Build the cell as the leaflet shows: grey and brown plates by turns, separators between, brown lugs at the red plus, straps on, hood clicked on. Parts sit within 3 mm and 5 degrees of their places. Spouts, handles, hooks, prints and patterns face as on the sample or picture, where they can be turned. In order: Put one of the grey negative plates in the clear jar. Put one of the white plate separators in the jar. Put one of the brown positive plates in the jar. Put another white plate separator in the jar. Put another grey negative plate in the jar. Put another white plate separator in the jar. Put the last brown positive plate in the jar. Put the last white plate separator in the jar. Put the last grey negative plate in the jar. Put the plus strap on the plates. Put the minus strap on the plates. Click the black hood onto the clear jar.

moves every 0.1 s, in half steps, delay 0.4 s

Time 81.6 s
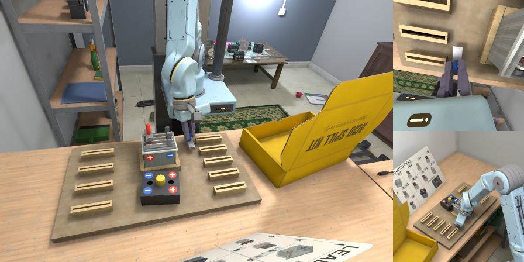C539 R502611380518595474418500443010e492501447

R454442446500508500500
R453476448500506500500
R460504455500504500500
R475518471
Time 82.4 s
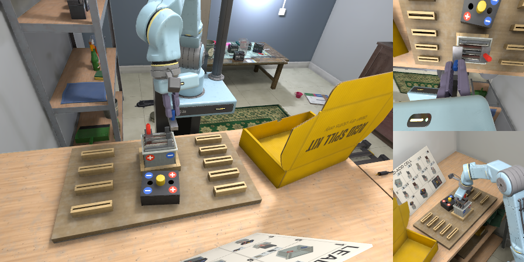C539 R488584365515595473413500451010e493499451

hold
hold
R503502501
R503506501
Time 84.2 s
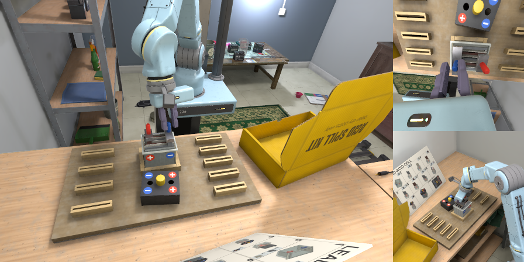C539 R487591363515595472413500451018e491501446

R502482460499462498500
R502492446499440498500
R504506435499424498500
R505516432499414498500
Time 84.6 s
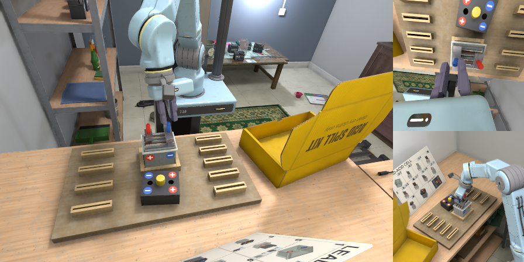C539 R487585361517595473415500447018e491501448

R504526435498412497500
R501536441498412497500
R501544451499416498500
R502552460499420498500
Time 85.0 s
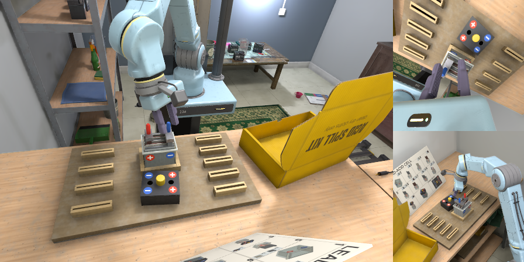C539 R487584349529594484450500413032e484508437

R501556473501434497500
R499552484501452497500
R500544493499472498500
R502532496500488500500
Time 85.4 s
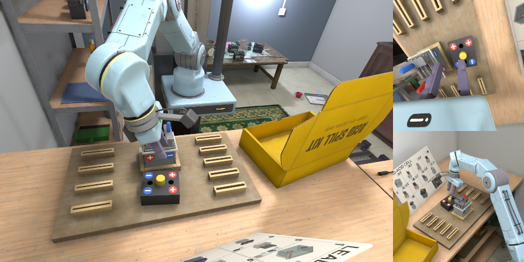C539 R488592337534594505513500401032e477528417

R502518499
hold
hold
hold
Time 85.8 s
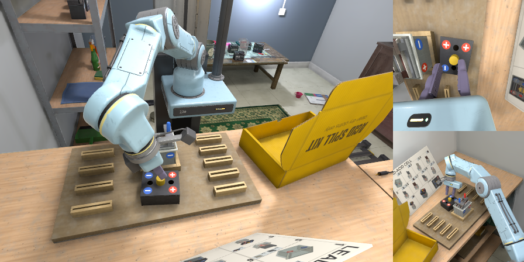C539 R488603334533593516543500410032e477544407

R498516501
R499530503e487506502
R498534504
R496526505497500499500
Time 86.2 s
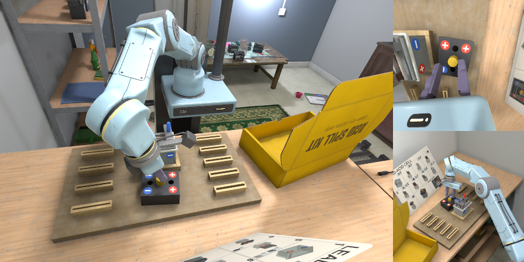C539 R488604334532593516544501410032e478545406

R498514504
R499502503500500500500
hold
R500500500500500500468
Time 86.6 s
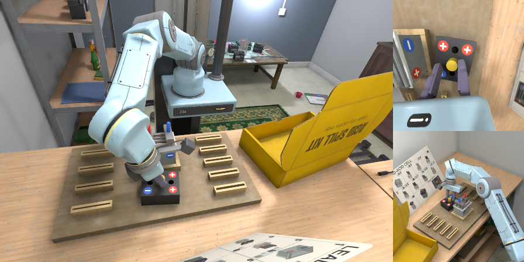C539 R487610334532593516544500410032e476546406

hold
hold
hold
hold
hold
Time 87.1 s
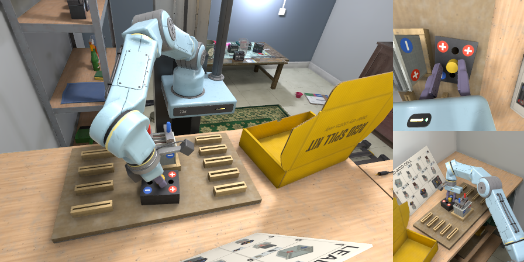C539 R487611335532593515544500410029e475545406

hold
hold
R500476500
R500450500
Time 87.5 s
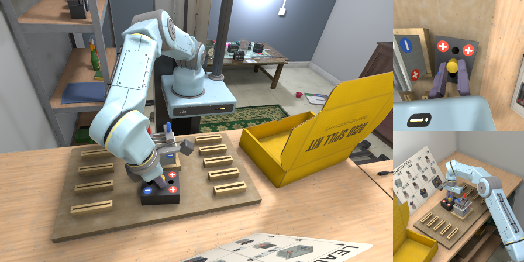C539 R487611335533593515544500410020e475545406

R501420504
R499400510
R497386521
R495390528
R495400535
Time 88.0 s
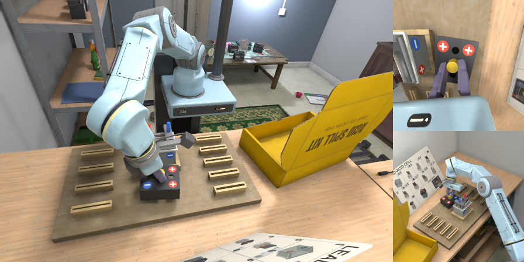C539 R487604335532593515544500410020e475544407

R495418539
R495438542500492500500
R494456538500480500500
R495472532502458499500e493494507
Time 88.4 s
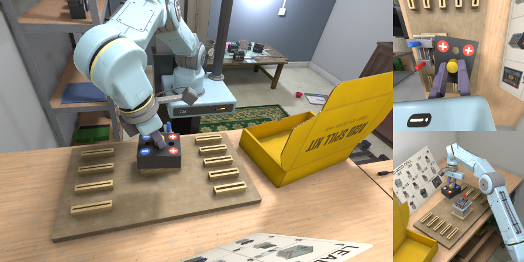C539 R487582339532593515544499410020e478534412

R495484528501436502500e497510492
R493490522500426500500e507512488
R496490519500424500500
R493494519500422500500
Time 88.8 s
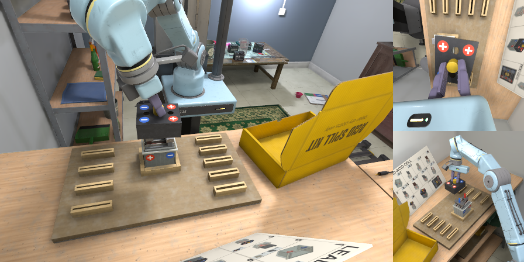C539 R485567348531593518553499415020e478525420

R493496522500416500500
R493496522500412500500
R491496523500408500500
R490498521500404500500
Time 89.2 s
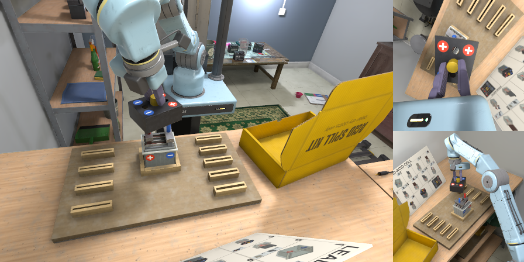C539 R484565353516593532590499456020e479526418

R490500521498404501500e500460539
R491504518498406501500e491460544
R491506516500408500500e490462546
R495508513500406500500e489462551
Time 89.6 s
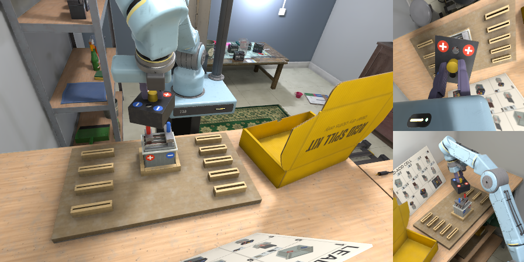C539 R482564358493593535598499522020e483523420

R496510512500406500500e484462554
R497514509499406498500e479464555
R497516507499406498500e478470556
R499518506500408500500e475476553
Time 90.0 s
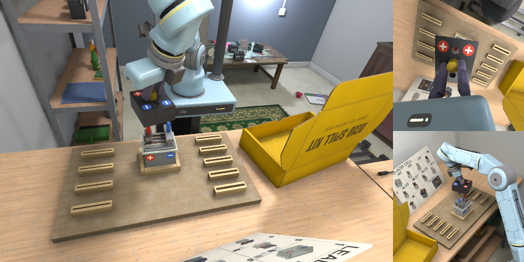C539 R480565362471593522558499581020e482514430

R501520504498416501500e474480547
R499526503499428498500
R499538503499450498500
R500546500500476500500
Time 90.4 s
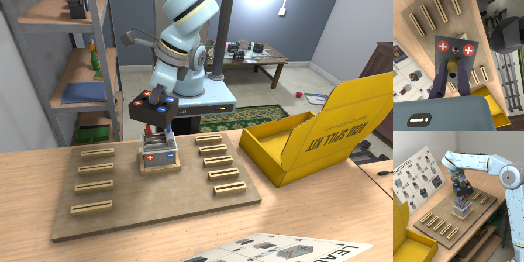C539 R479569364464593497489499599020e478507441

R502544499500492500500
R500532500
R498518501
hold
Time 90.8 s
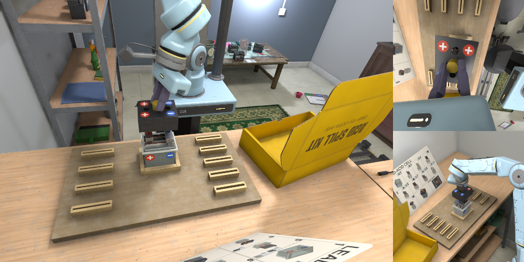C539 R479576365469593481446499584020e472504449

hold
hold
R502502499
R503506501
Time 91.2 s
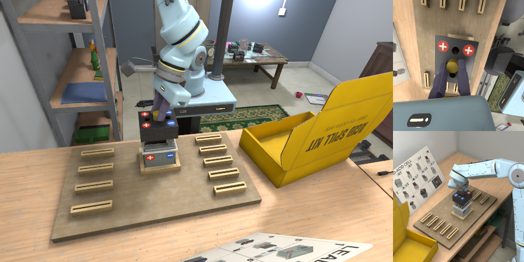C539 R479582365470593480444499583020e471505447

R501510502
R500510500
R500510500
R500510500
R500510500
R500510500
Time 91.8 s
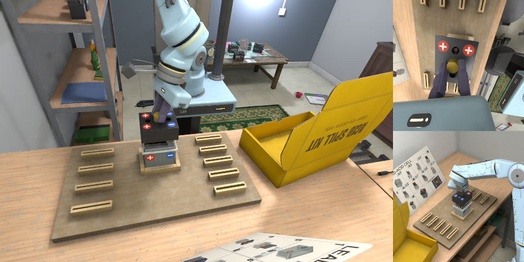C539 R480583365470593480444500583020e471506446

R500510500
R500510500
R500510500
R500510500
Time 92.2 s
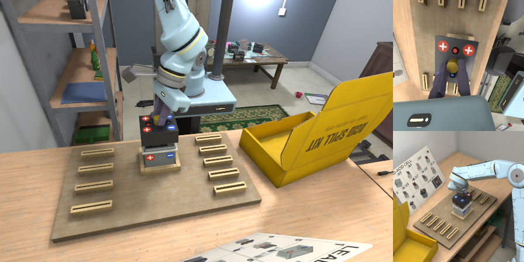C539 R480586365470593480444499583020e470506445

R500510500
R500510500
R500510500
R500510500500502500500
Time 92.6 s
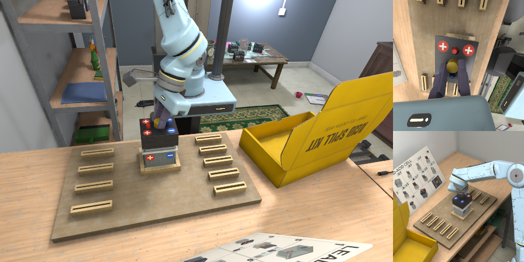C539 R480588365470593480444499583020e470507444

R500510500
R500510500
R500512500
R499516498
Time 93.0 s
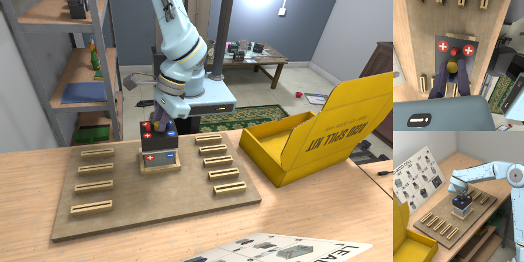C539 R480590365470593480444499583020e470508444

R499520498e489512491
R499524498
R497526499
hold
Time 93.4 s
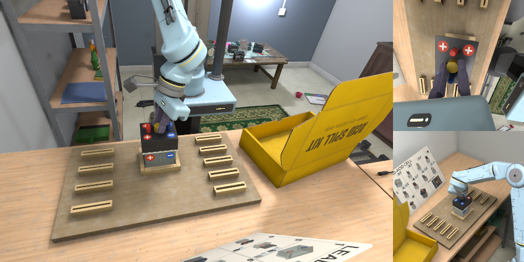C539 R480591365469593480445500584020e470508443

hold
R499520498
R499508498
R500498500
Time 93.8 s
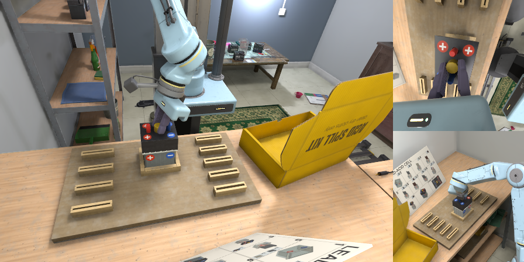C539 R480592365469593479445500584020e469509443

R500496500
R500494500
hold
hold
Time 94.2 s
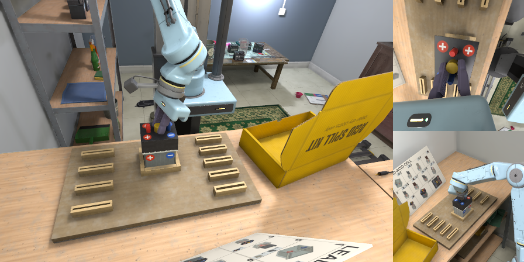C539 R480592365469593480445500584020e469509443

R500500500
hold
hold
hold
hold
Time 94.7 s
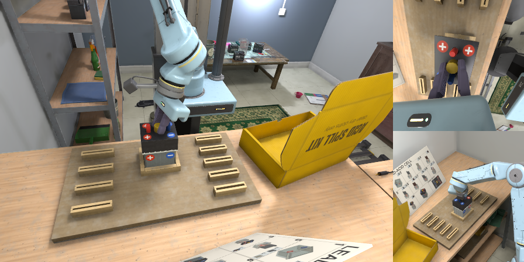C539 R480592365470593481445500583020e469509443

hold
hold
hold
R500500500500500500514
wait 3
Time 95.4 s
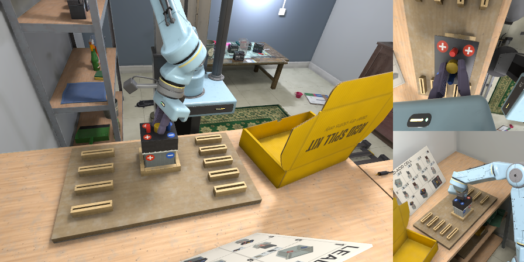C539 R480592365470593480445500583020e469509443

R500496500
R499478503
R500456507
R500434514
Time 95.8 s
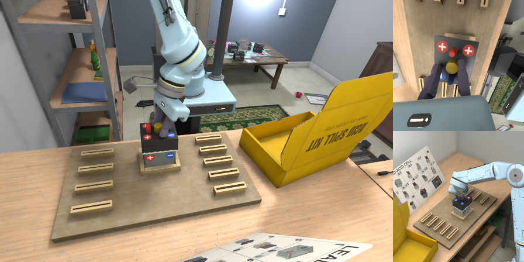C539 R480592365470593480445500584034e469509443

R501424523
R506424537
R508434548
R509452549
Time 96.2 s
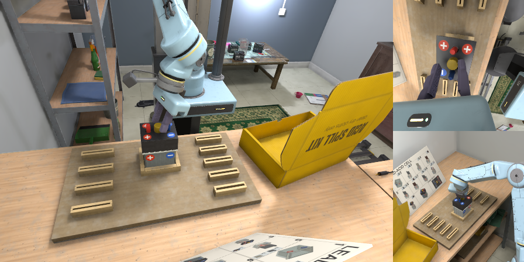C539 R480587365470593480445500584034e470506446

R508470548e520476551
R507484539
R503494527
R503498512
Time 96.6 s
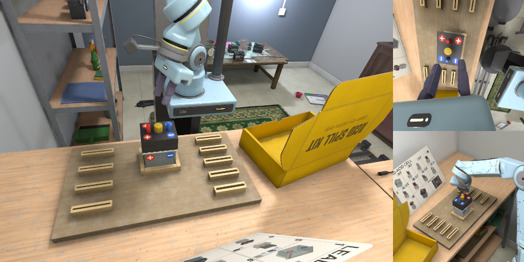C539 R481571373470593480445500583034e476499458

hold
hold
hold
hold
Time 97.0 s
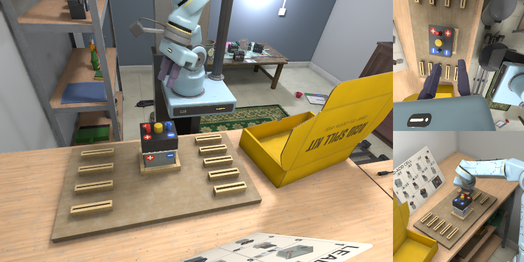C539 R482567381470593480445500583034e480495467

hold
hold
hold
hold
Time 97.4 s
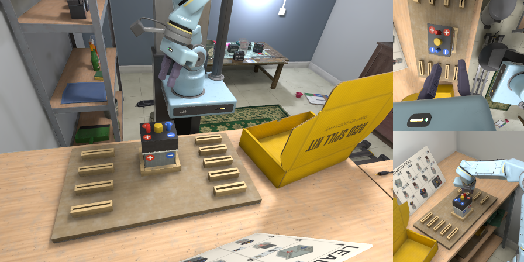C539 R482566382470593480445500584034e480494468

hold
hold
hold
hold
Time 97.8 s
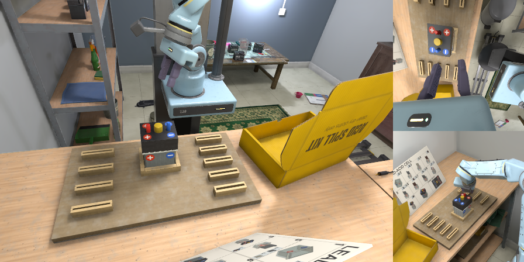C539 R482566382470593480445500584034e480494468

done
